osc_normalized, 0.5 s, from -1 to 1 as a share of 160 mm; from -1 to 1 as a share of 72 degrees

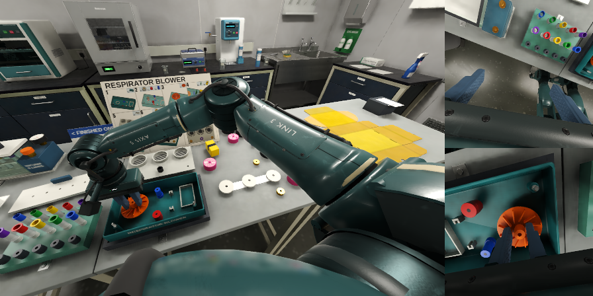R 428 109 55, 0 0 -100, 16 99 0, 24. L 373 424 265, 0 0 -100, 0 -100 0, 110. Base. Head -26 41. Camera 105 -36 475, 68 -33 -66, -43 -90 0

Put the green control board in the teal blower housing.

[0.081, -0.388, 0.274, 0.000, -0.001, 0.008, 0.56, 0.000, 0.000, 0.000, 0.000, 0.000, 0.000, -1.00, 0.000, 0.000, 0.000, 0.000, 0.000]
